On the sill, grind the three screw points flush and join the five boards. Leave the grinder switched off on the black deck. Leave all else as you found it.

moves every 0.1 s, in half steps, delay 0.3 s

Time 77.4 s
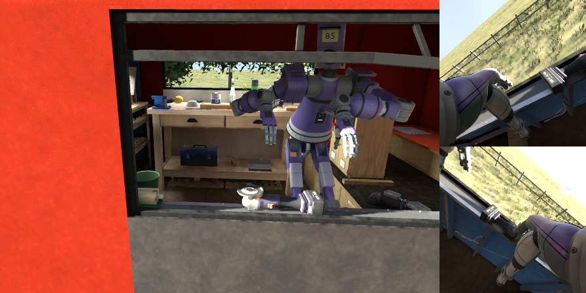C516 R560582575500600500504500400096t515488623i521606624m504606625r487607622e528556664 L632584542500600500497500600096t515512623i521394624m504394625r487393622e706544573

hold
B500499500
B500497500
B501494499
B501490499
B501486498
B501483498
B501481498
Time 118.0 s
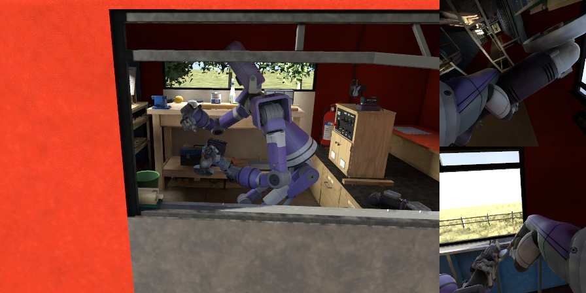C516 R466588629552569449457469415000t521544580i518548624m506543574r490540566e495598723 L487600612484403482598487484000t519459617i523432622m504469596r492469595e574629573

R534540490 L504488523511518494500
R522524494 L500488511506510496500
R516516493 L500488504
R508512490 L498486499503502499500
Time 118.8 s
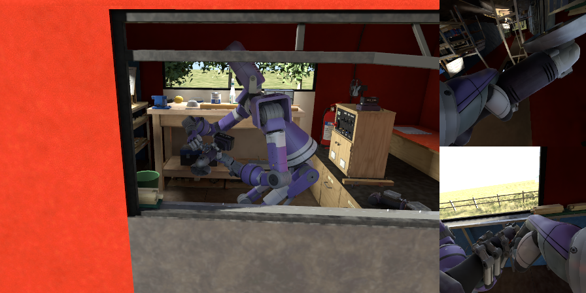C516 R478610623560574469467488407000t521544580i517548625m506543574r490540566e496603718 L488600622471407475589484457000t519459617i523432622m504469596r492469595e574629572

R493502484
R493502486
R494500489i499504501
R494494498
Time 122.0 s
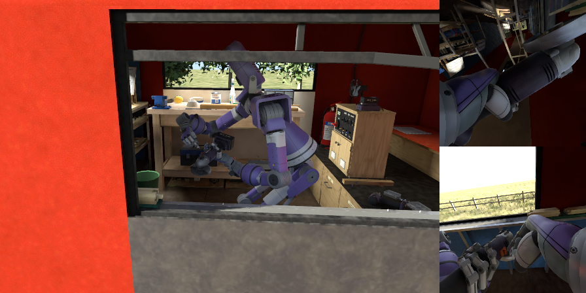C516 R470605621560574468466487407000t521544580i518548625m506543574r490540566e491600713 L488600622471408475589484457000t519459617i523432622m504470596r492469595e574629572

R489444528476518506500 L509484409503474488500
R490442530476518506500 L514482380502466486500
R492442531475518507500 L516482370502462486500
R494444536477518508500 L514480368503460486500
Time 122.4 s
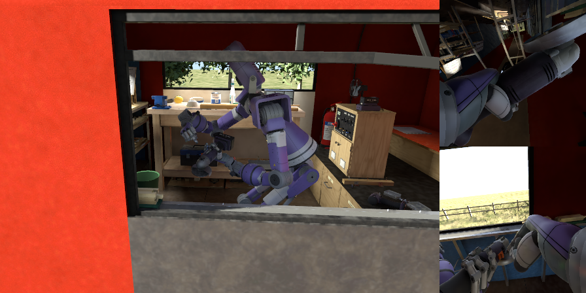C516 R467596624554571455459475412000t521544580i518548625m506543574r490540566e494601718 L488599617470408473591482462000t519459617i523432622m504470596r492469595e576628571

R494446541479518509500 L515480366504460484500
R497452540480518507500 L514482368504460484500
R498456536482516508500 L514484374503464486500
R498462532486514507500 L511492399504470489500
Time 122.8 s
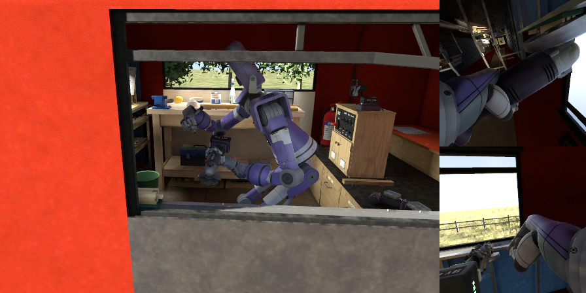C516 R465584630542564436449458424000t521544580i518548625m506543574r490540566e500601725 L491598590471411466596474487000t519459617i523432622m504470596r492469595e588623563

R498470525490510504500 L507500434506480491500
R499480519492506503500 L505506467
R500488511495504502500 L500504489505496498500
R500494504 L499498497
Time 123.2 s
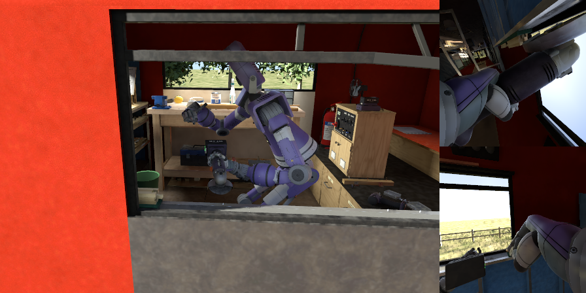C516 R463574637530558424444446437000t521544580i518548625m506543574r490540566e506602732 L495597565473413459593465511000t519459617i523432622m504470596r492469595e595618558

R501498503498500499500
hold
hold
hold
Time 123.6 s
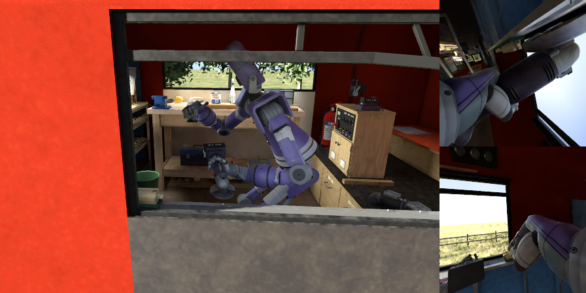C516 R463571640526555421442443441000t521544580i518548625m506543574r490540566e508602733 L495600561473414457592464515000t519459617i523432622m504470596r492469595e595618559

hold
hold
hold
hold
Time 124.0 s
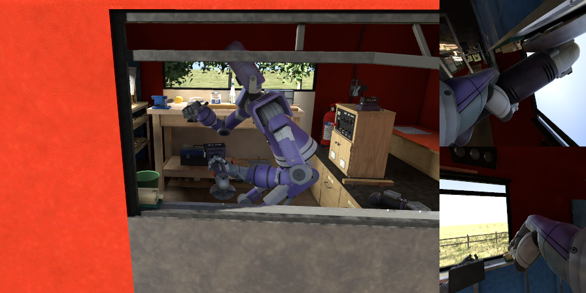C516 R463571640527554420442443442000t521544580i518548625m506543574r490540566e508602733 L495600560474414456592464515000t519459617i523432622m504470596r492469595e595618559

hold
hold
hold
hold
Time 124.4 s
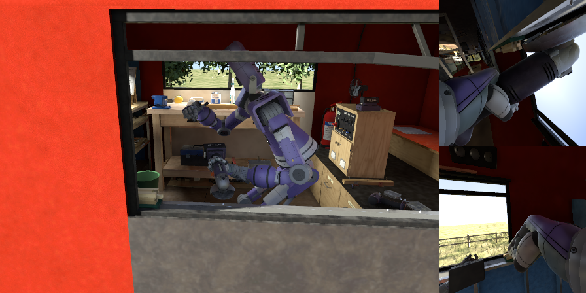C516 R463571640527554420442443442000t521544580i518548625m506543574r490540566e508602733 L495600560474414456592464515000t519459617i523432622m504470596r492469595e595618559

hold
hold
hold
hold
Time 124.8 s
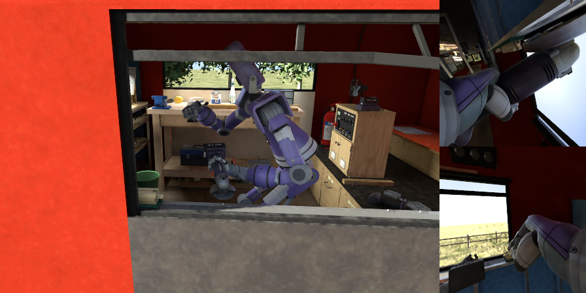C516 R463571640527554420442443442000t521544580i518548625m506543574r490540566e508602733 L495600560474414456592464515000t519459617i523432622m504470596r492469595e595618559

hold
hold
hold
hold
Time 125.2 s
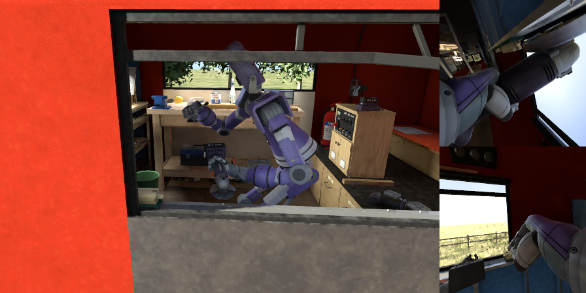C516 R463571640527554420442443442000t521544580i518548625m506543574r490540566e508602733 L495600560474414456592464515000t519459617i523432622m504470596r492469595e595618559

hold
hold
hold
hold
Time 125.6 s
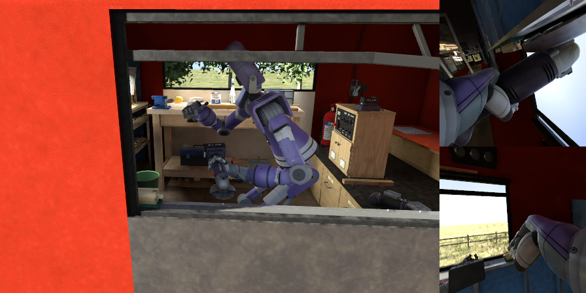C516 R463571640527554420442443442000t521544580i518548625m506543574r490540566e508602733 L495600560474414457592464515000t519459617i523432622m504470596r492469595e595618559

hold
hold
hold
hold
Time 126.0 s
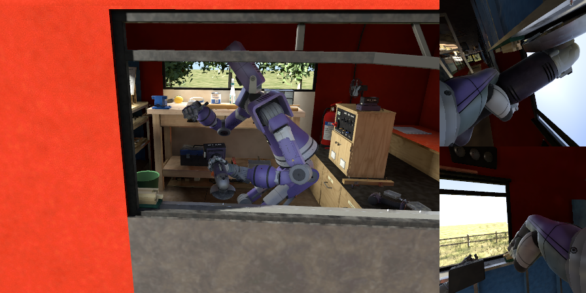C516 R463571640527554420442443442000t521544580i518548625m506543574r490540566e508602733 L495600560474414457592464515000t519459617i523432622m504470596r492469595e595618559

hold
hold
hold
hold
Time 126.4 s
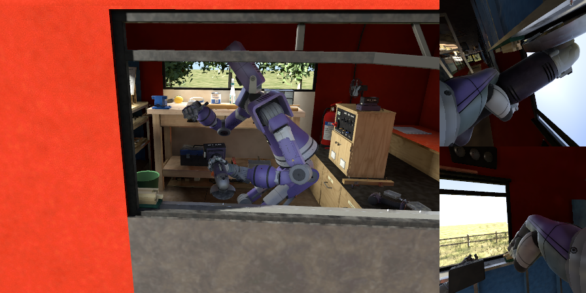C516 R463571640527554420442443442000t521544580i518548625m506543574r490540566e508602733 L495600560474414456592464515000t519459617i523432622m504470596r492469595e595618559

hold
hold
hold
hold
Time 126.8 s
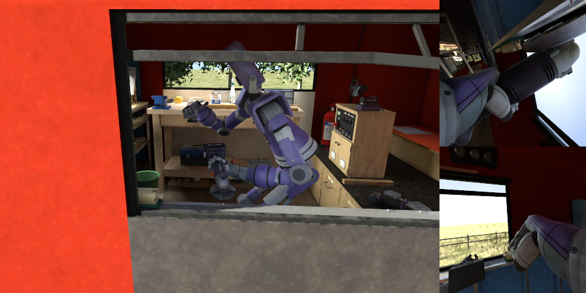C516 R463571640527554420442443442000t521544580i518548625m506543574r490540566e508602733 L495600560474414456592464515000t519459617i523432622m504470596r492469595e595618559

hold
hold
hold
hold
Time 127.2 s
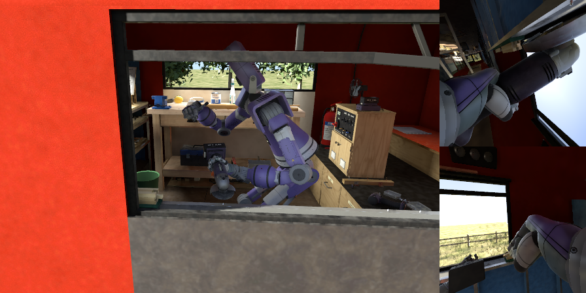C516 R463571640527554420442443442000t521544580i518548625m506543574r490540566e508602733 L495600560474414456592464515000t519459617i523432622m504470596r492469595e595618559

hold
hold
hold
hold
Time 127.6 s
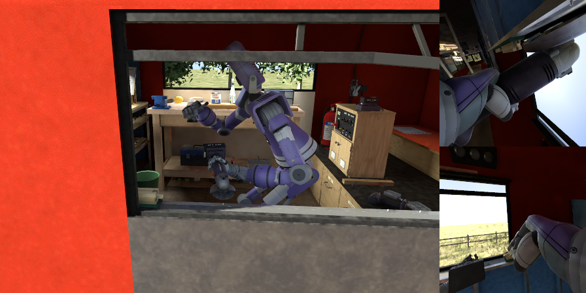C516 R463571640527554420442443442000t521544580i518548625m506543574r490540566e508602733 L495600560474414456592464515000t519459617i523432622m504470596r492469595e595618559

hold
hold
hold
hold
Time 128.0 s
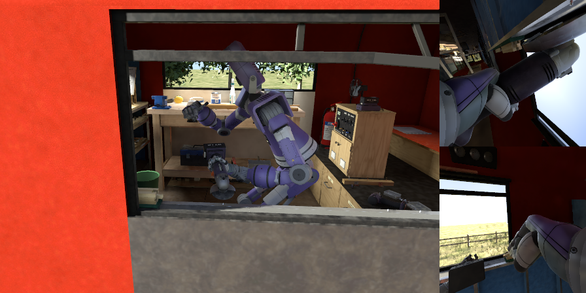C516 R463571640527554420442443442000t521544580i518548625m506543574r490540566e508602733 L495600560474414456592464515000t519459617i523432622m504470596r492469595e595618559

hold
hold
hold
hold
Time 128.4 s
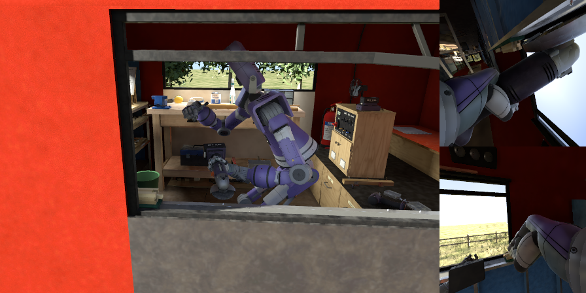C516 R463571640527554420442443442000t521544580i518548625m506543574r490540566e508602733 L495600560474414456592464515000t519459617i523432622m504470596r492469595e595618559

hold
hold
hold
L497496497
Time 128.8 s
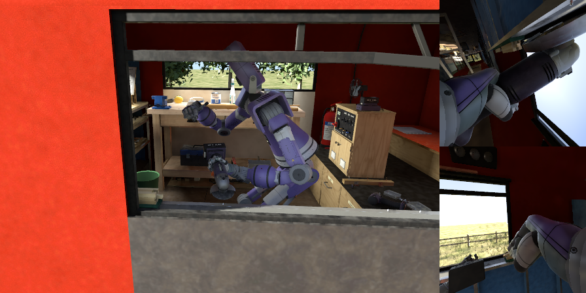C516 R463571640527554420442443442000t521544580i518548625m506543574r490540566e508602733 L495600560474414456592464515000t519459617i523432622m504470596r492469595e595618559

R503500503 L496504494
L495508491
L497508492
L498502495
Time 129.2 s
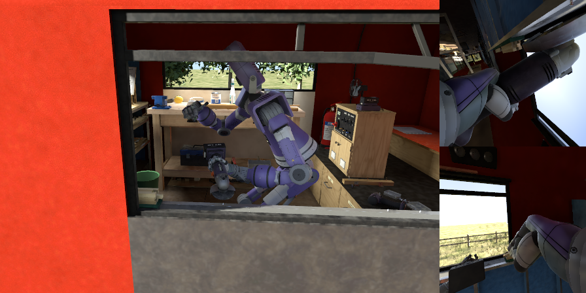C516 R463571640527554420442443442000t521544580i518548625m506543574r490540566e508602733 L495601560474414457592464515000t519459617i523432622m504470596r492469595e595618559

L499498497
L498494499505500498500
L500492500
L500492500
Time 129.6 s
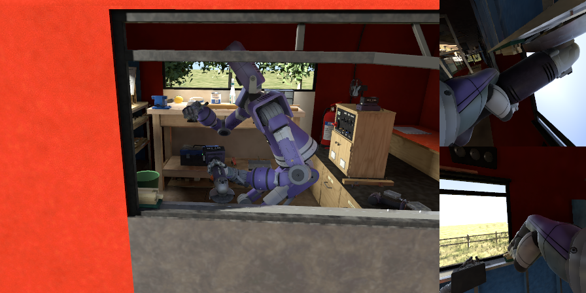C516 R463571640527554420442443442000t521544580i518548625m506543574r490540566e508602733 L494605559473414457592464515000t519459617i523432622m504470596r492469595e594618559

hold
L500492500
L500492500
L498494499
